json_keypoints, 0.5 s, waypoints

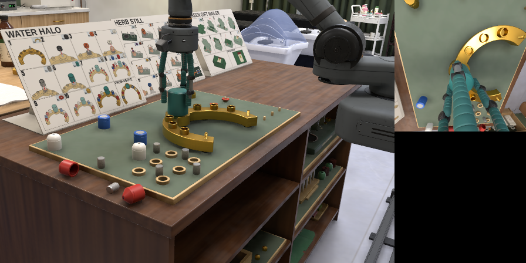R 601 151 94, -1 0 -100, -66 -75 1, 67. Base. Camera -81 1084 426, 51 -78 -35, -83 -56 4
{"arm": {"points": [601.8, 151.4, 214.4, 629.9, 183.9, 94.1, 571.9, 118.7, 94.6]}, "base": [0.0, 0.0, 0.000]}

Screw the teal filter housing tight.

{"arm": {"points": [602.2, 151.3, 214.4, 587.2, 192.8, 94.6, 615.8, 110.3, 94.2]}, "base": [0.0, 0.2, 0.000]}
